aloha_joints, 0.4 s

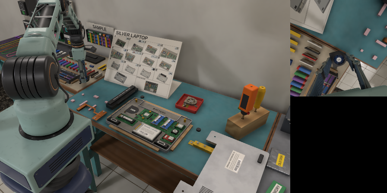R joints -35 68 1 59 -1 53 89, 559 377 60, 1 0 -100, -80 -60 -1, 57. Torso joints 445. Base. Camera -277 -503 709, 72 41 -56, 49 -87 -2
[-0.613, 1.189, 0.013, 1.024, -0.017, 0.921, 1.550, 0.41, 0.445, 0.000, 0.000, 0.000]

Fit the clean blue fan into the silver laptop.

[-0.506, 1.023, 0.054, 1.320, -0.060, 0.797, 1.351, 0.38, 0.445, 0.000, 0.000, 0.000]
